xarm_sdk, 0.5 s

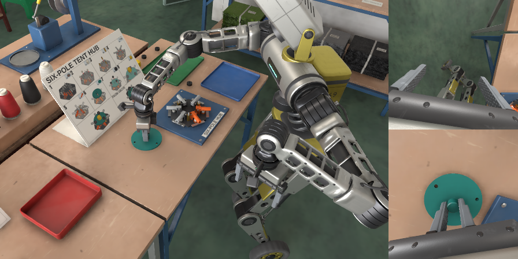R 546 -72 22, -1 0 -100, -17 -98 0, 23. L 271 377 240, 0 0 -100, 60 -80 0, 110. Base. Camera 558 859 997, -15 -68 -71, -98 18 4
right.set_servo_cartesian([545.7, -71.7, 21.7, 179.9, 0.3, -10.1])
right.set_gripper_position(177)
left.set_servo_cartesian([271.1, 377.0, 240.1, 180.0, 0.1, 37.1])
left.set_gripper_position(850)
base.move(0.0, 0.0, 0.0)

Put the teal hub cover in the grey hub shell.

right.set_servo_cartesian([536.5, -77.0, 90.8, 179.9, 0.2, -7.1])
right.set_gripper_position(3)
left.set_servo_cartesian([270.8, 377.3, 240.2, 180.0, 0.1, 37.1])
